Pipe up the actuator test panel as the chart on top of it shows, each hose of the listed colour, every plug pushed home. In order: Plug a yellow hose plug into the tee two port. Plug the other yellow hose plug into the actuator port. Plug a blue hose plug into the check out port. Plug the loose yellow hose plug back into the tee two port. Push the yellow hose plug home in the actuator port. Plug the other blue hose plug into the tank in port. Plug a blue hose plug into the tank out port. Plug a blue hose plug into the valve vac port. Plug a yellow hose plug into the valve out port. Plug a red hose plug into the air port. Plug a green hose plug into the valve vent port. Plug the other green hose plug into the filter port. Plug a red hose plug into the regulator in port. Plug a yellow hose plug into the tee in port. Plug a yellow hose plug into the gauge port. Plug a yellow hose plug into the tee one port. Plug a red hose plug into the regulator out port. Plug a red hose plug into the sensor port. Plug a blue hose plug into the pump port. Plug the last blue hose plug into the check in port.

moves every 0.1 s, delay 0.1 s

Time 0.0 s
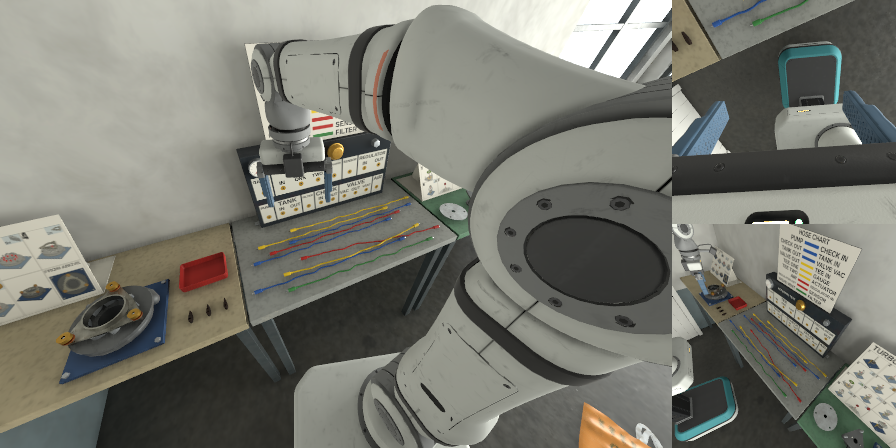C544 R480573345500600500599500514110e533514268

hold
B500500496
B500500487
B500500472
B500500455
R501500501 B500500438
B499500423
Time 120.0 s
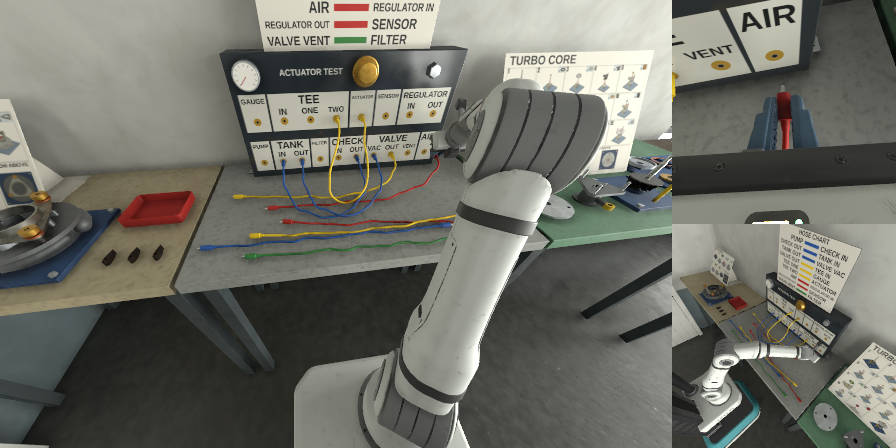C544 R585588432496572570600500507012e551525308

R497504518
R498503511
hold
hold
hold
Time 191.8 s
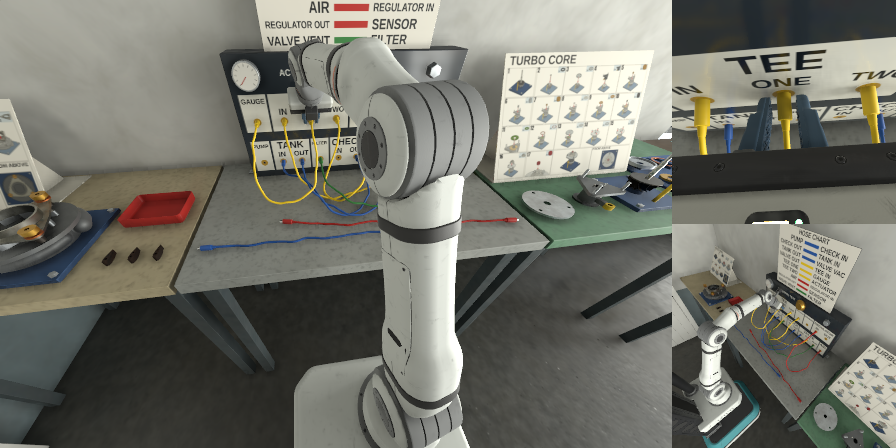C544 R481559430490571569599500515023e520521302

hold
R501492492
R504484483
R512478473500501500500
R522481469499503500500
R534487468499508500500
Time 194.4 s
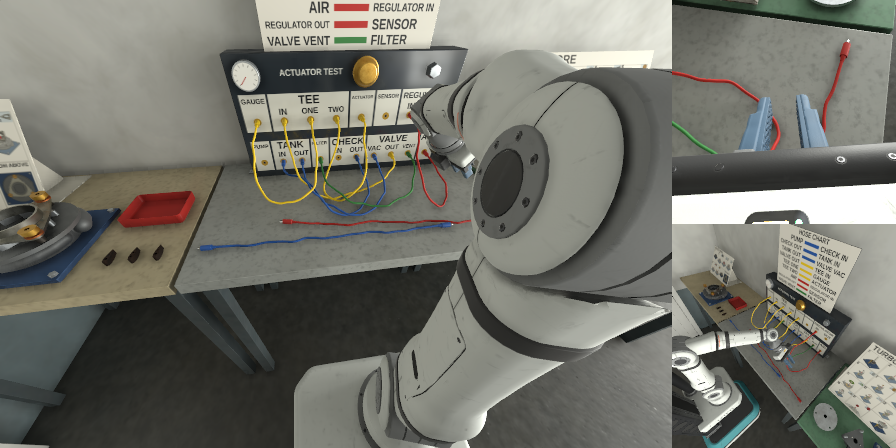C544 R589576377565572525535501406023e534514273

R549517483499519499500
R549519483499519499500
R547522484500517500500
R542525487500513500500
R535526490500509500500
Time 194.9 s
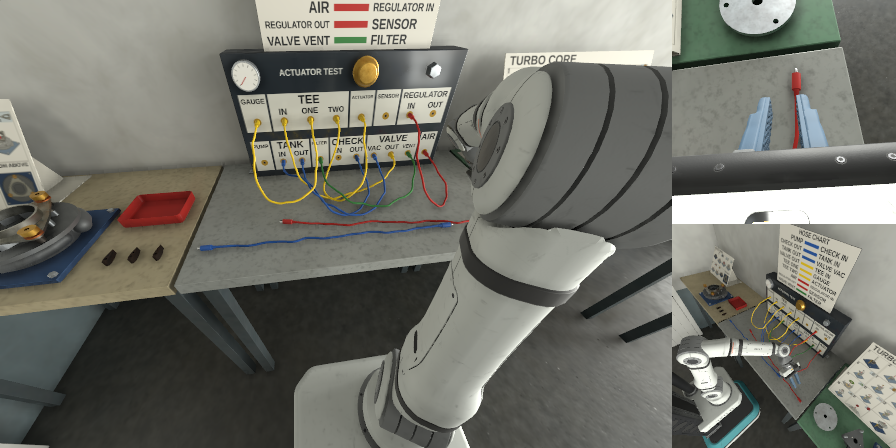C544 R612585369569572505506500400023e538515282

R524525495
R514521498
R505512500
hold
hold
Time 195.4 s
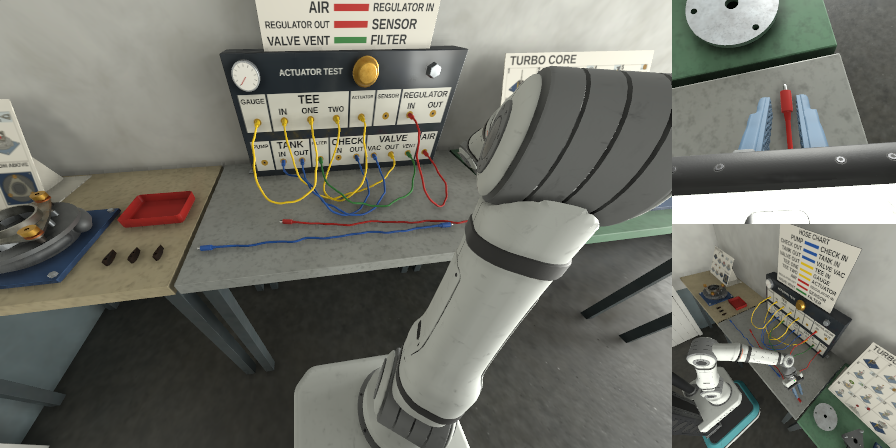C544 R621595367569572501501500400023e543517289

hold
R505506499
R510513499
R511519499499500499500
R508519500
R505517500
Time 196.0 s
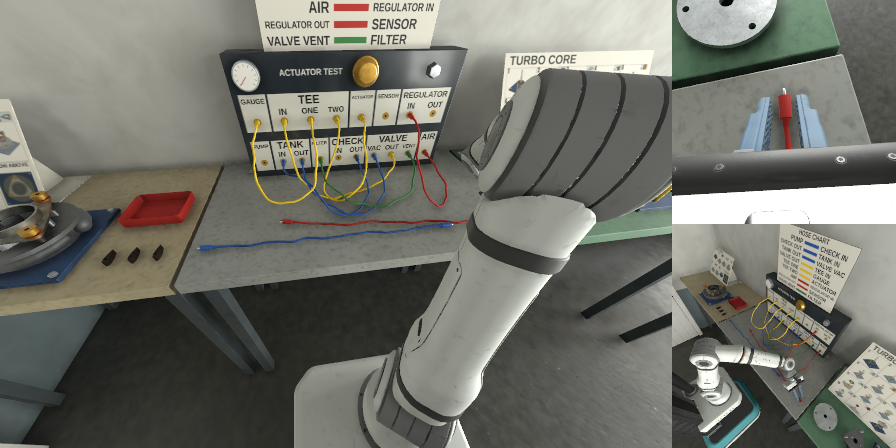C544 R624600367570572500501500400023e545518291

R503512500
R500506499
hold
hold
R500500501500499500477
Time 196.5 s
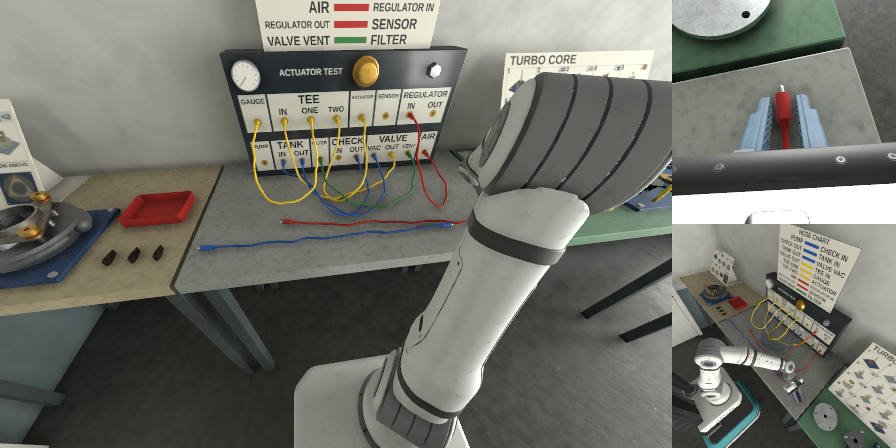C544 R625605367570572500501499400023e547519294

hold
hold
hold
hold
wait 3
R500489500
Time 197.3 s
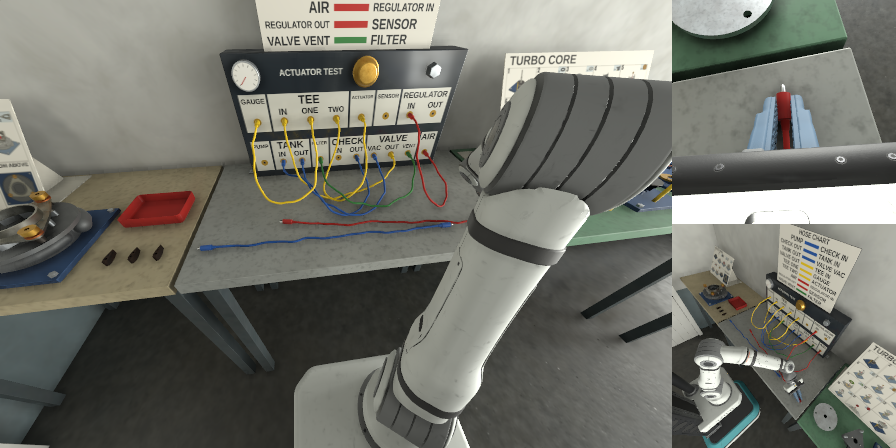C544 R625605367570572501502499400012e547519294

R500477501
R496466505500495500500
R492463511500490500500
R488466516500485500500
R487473518500483500500
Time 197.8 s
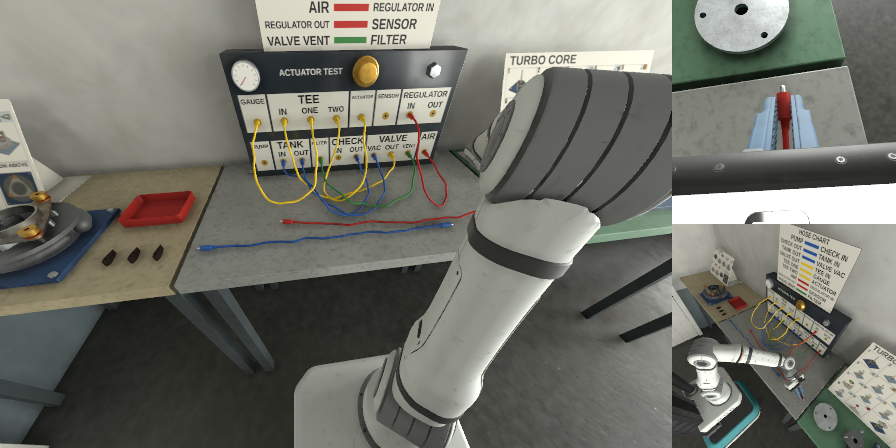C544 R623591370569572508511500401012e543516287

R486477520500481500500
R485479521500481500500
R484480522500481500500
R484481522501481500500
R484482523501481500500
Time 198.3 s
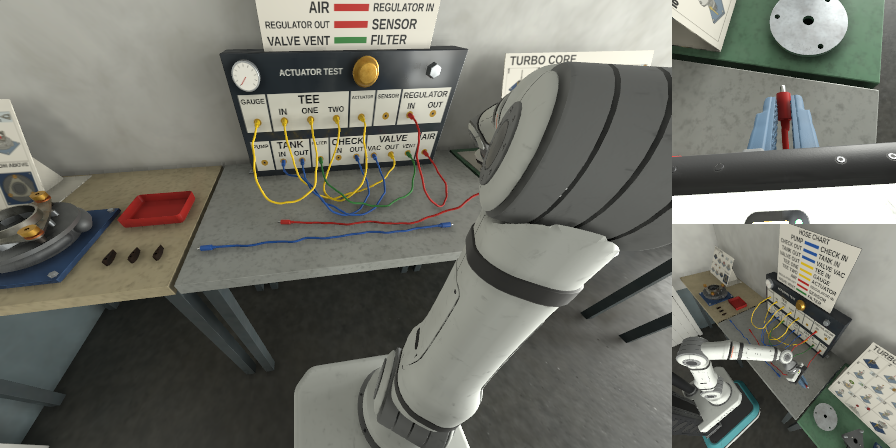C544 R616580380564572528541499409012e540515282

R483483523500481500500
R483484524500481500500
R483484524500481501500
R483484524500481501500
R482485524500481500500
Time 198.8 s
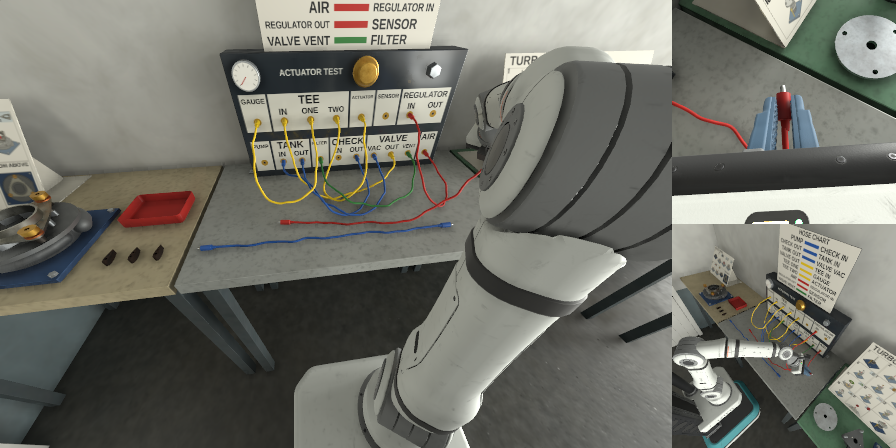C544 R606570393549572550572500431012e539515280

R482485524500481500500
R483484524500481500500
R483485525500480500500
R483486525500480500500
R484487526500481500500
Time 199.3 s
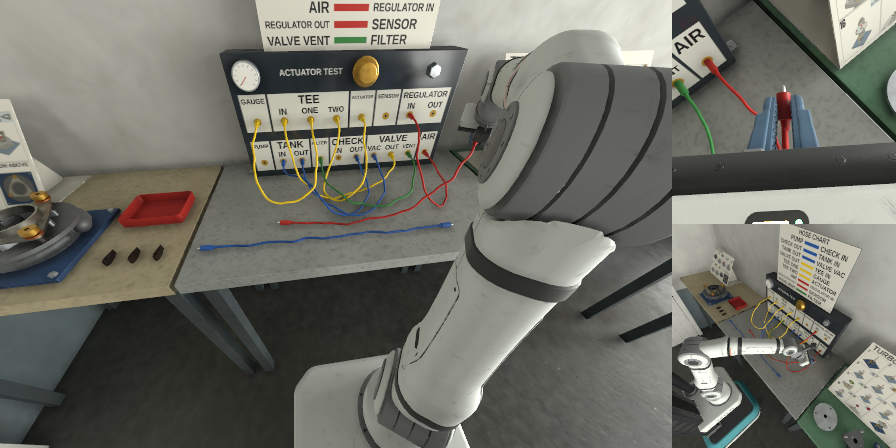C544 R598563405531572562590499456012e541516284

R484487526500481500500
R484488527500481501500
R485490528501481501500
R486491529501481500500
R486493531500481500500
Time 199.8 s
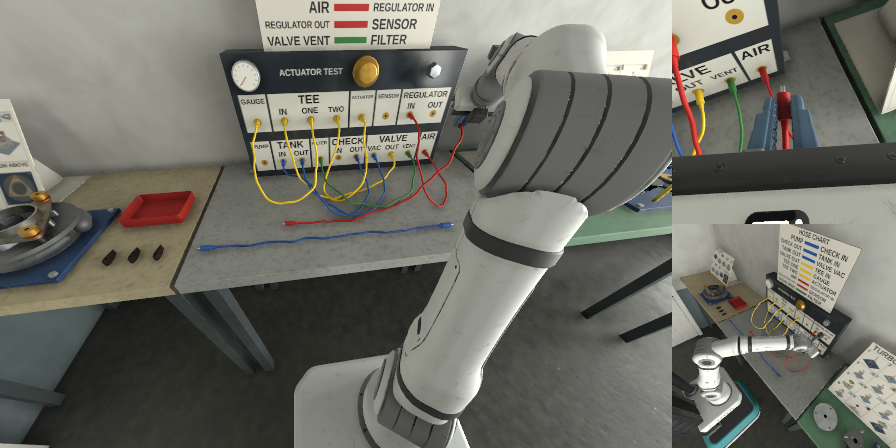C544 R589557419507572569599500490012e546518294

R487496534500485500500
R489500536500489500500
R492502530
R495503522501498501500
R498502511
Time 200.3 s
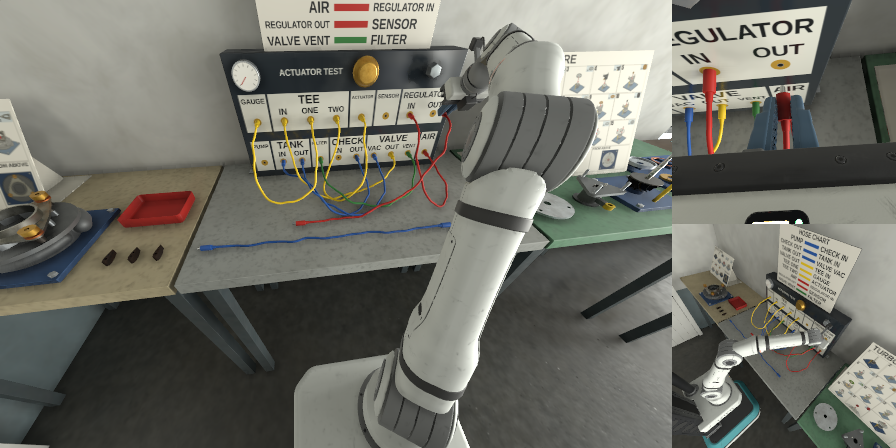C544 R583555436491572569599499514012e552526310

hold
R500500500
hold
hold
hold
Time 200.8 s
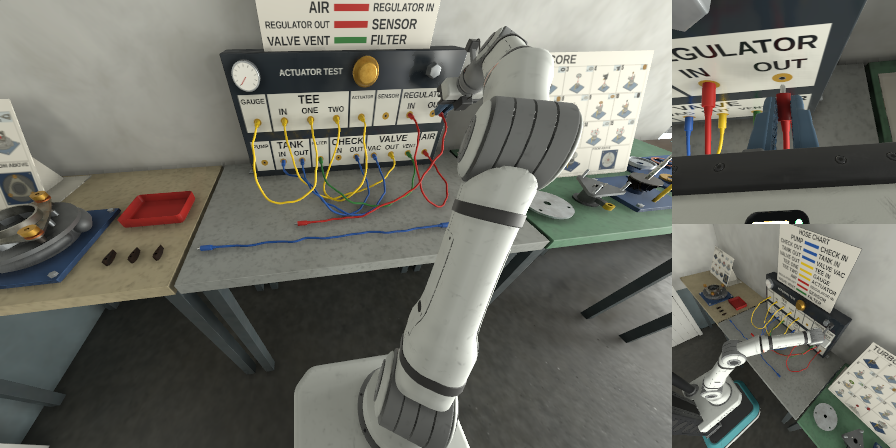C544 R582556439490571569599500514012e553527313

hold
hold
R500499499495500499500
R500498499490500498500
R500499500490499498500
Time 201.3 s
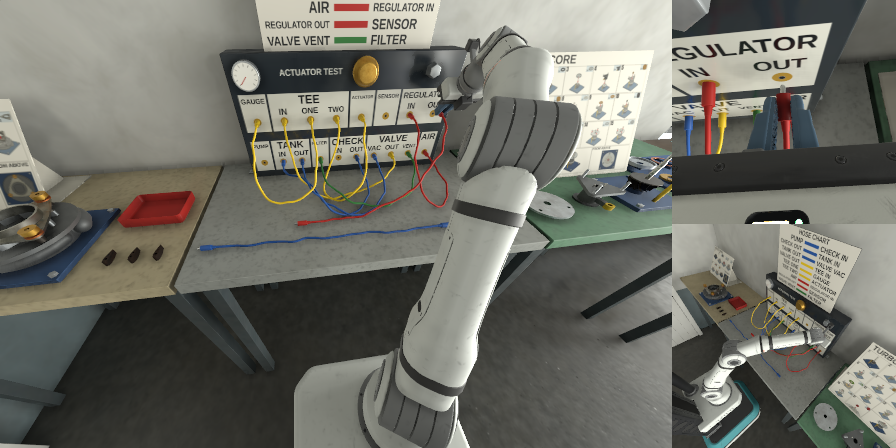C544 R582556439490573568599500514012e553528314

R501500499493500499500
hold
R500499499499500500500
hold
hold
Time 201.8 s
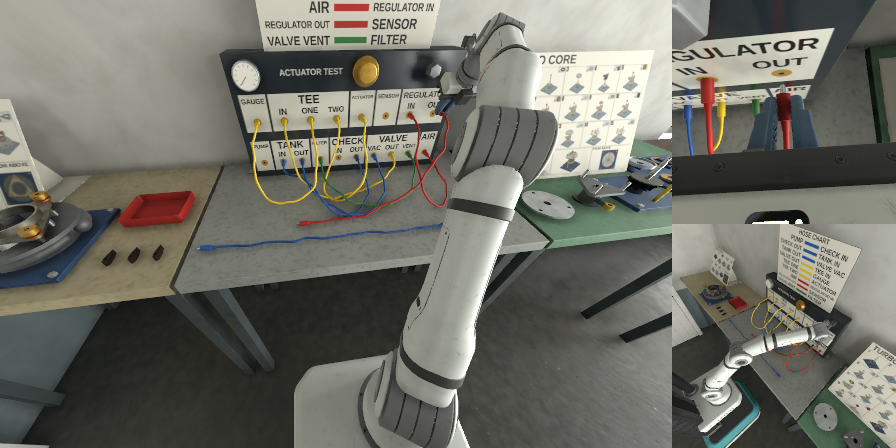C544 R582556439492580559599500514012e554531320

hold
hold
R500500500
hold
hold
R500505502499500500500
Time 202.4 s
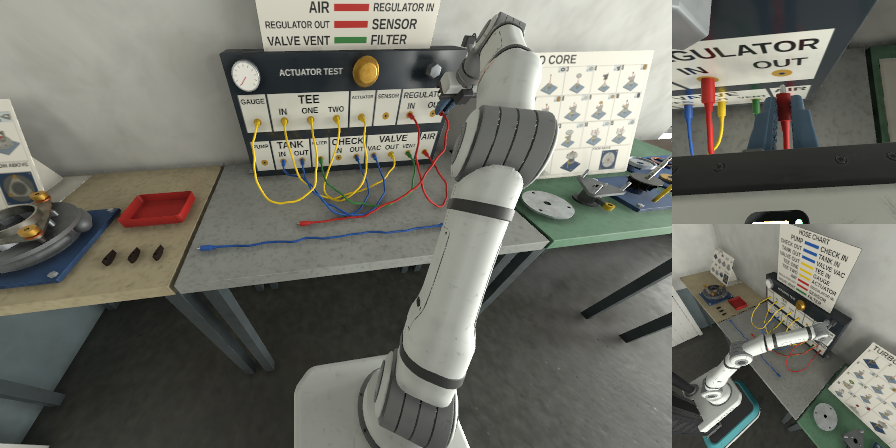C544 R582556439492580559599500514012e554531320

R499509504
R499510506499500500500
R499506505
R499503506
R498501507
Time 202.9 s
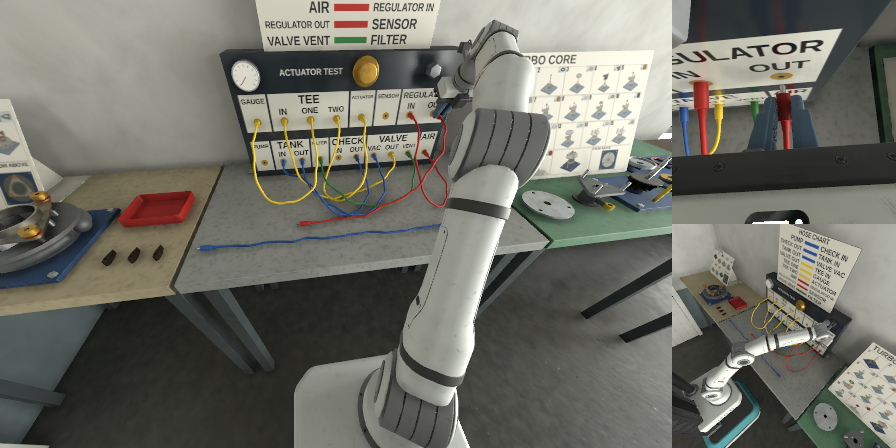C544 R582559441492581558599500514012e554533322

R498500508
R499500508
R499501508
R498501510
R498502512
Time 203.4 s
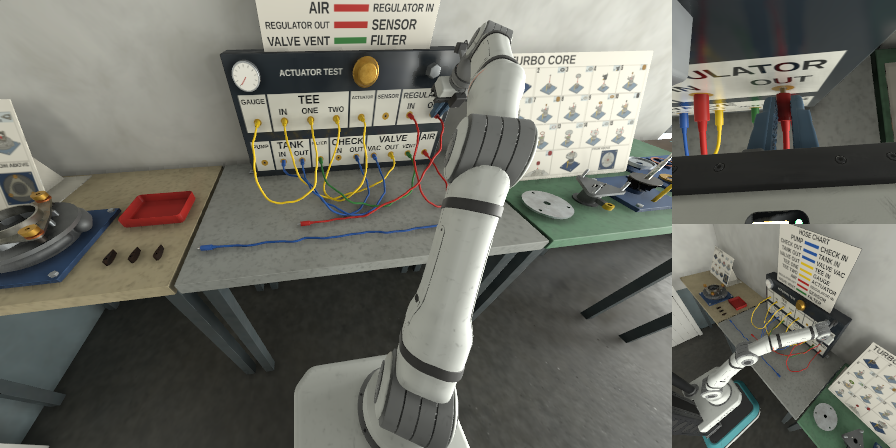C544 R581559444492582557599500514012e555536327

R498502513
R498502511
hold
hold
R499501504
R500501500
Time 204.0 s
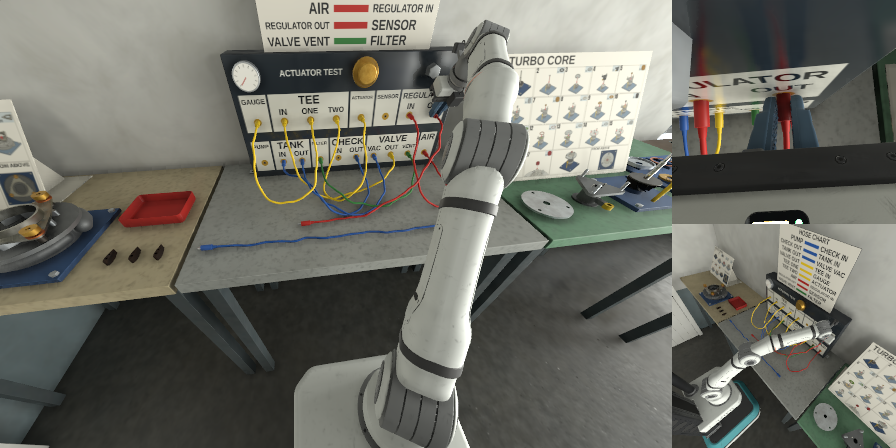C544 R581559446492582556599500514012e556538329

R500501499
R500500499500499500500
hold
hold
R500500499500500500511
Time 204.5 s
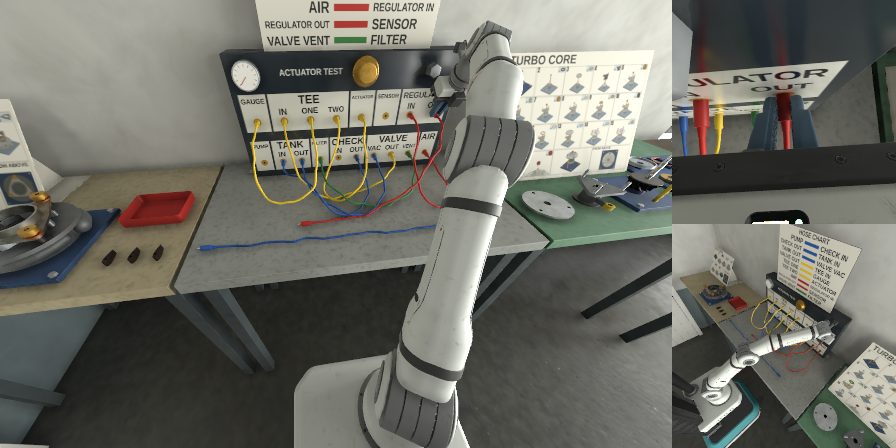C544 R581559445491581558599500515012e555537326

hold
hold
hold
R500500499
hold
hold
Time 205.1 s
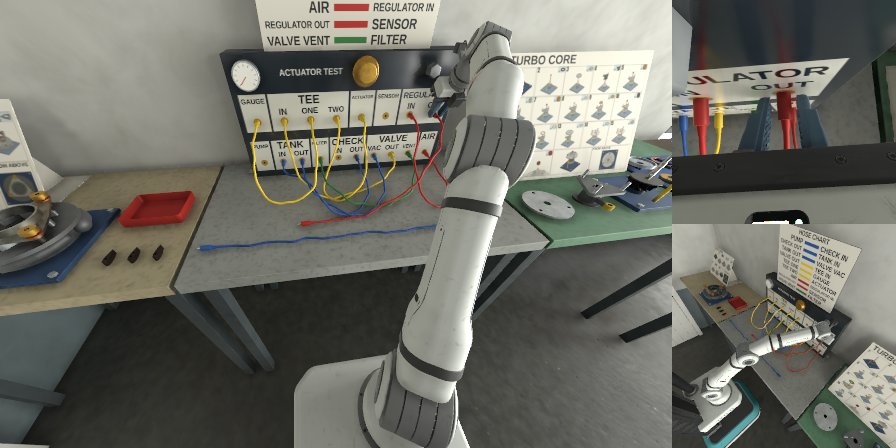C544 R581560445491581558599500515023e555536326

hold
R501492493
R501484483
R496478471500499500500
R487480464500496500500
R476488461501490500500
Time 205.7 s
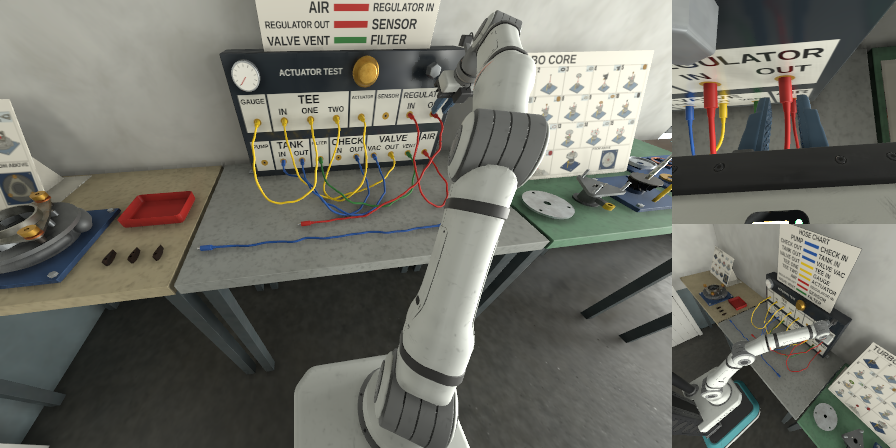C544 R581554438491581558599500515023e554532320

R469497461501485501500
R465505464501482501500
R464509468501481501500
R462511471501481501500
R462513473501481501500
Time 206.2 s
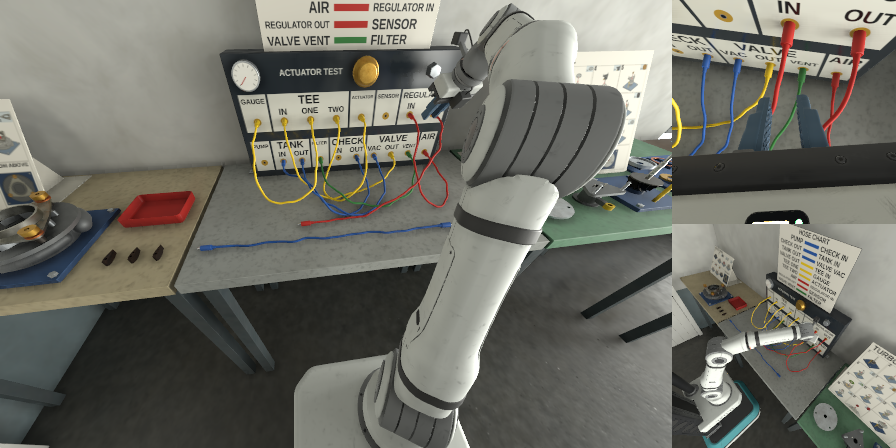C544 R565553419476579556591500540023e546520300

R462514473501480501500
R462514473500480501500
R462515474500481501500
R461515474500481502500
R462514474501481502500
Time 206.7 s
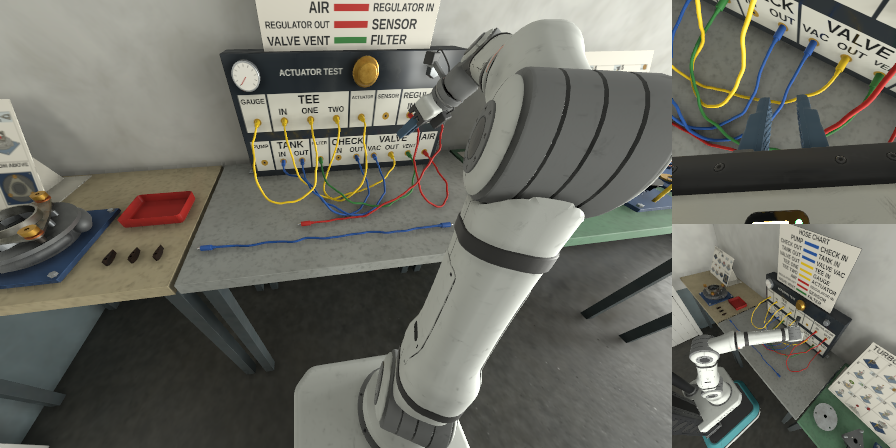C544 R545561405457578545572500570023e541517290

R463514473501481502500
R462514473500481501500
R462515474500481501500
R462515474500480502500
R462514473500480502500
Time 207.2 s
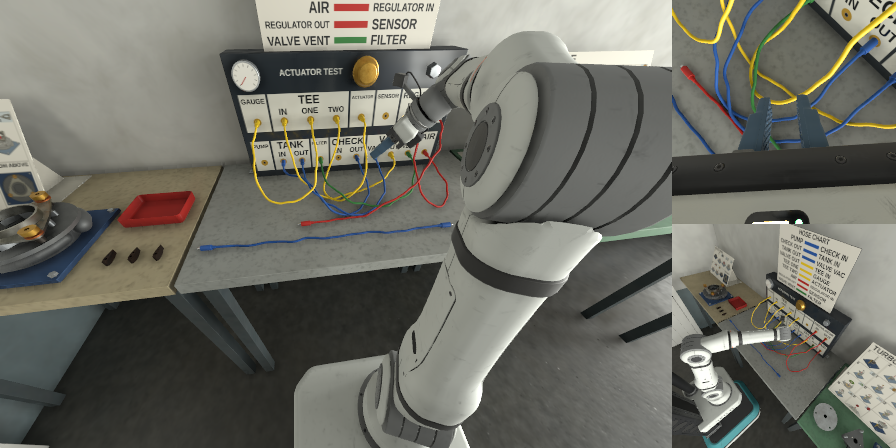C544 R524569391442576529544500590023e537515284

R463514474500481502500
R463515473500481502500
R463516474500481502500
R462517474500481502500
R463519475500481502500
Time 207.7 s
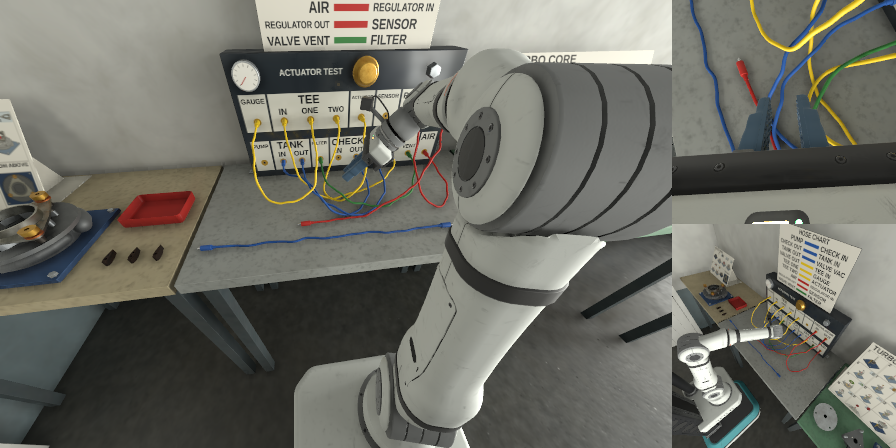C544 R504577377433574507510500600023e534515282

R464522476500482502500
R467525479499485501500
R471527483499490501500
R479525489500495501500
R488520494
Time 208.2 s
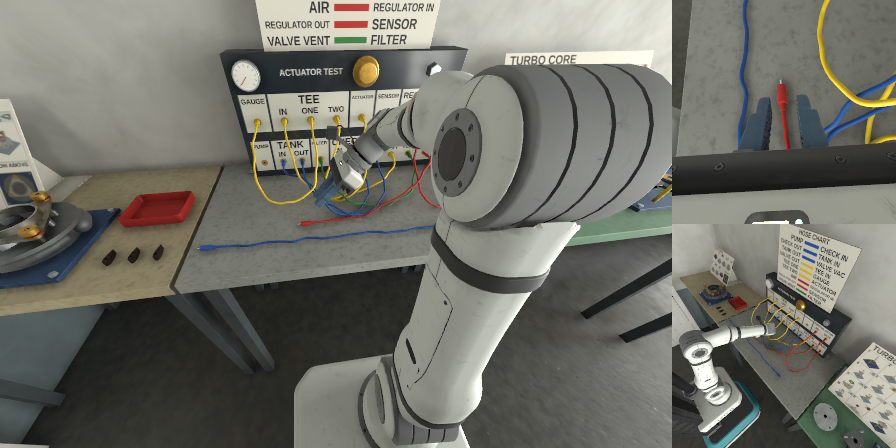C544 R486589365432572487481500598023e532516285

R495511497
R499504500500500500500
R500500500
hold
R499501500
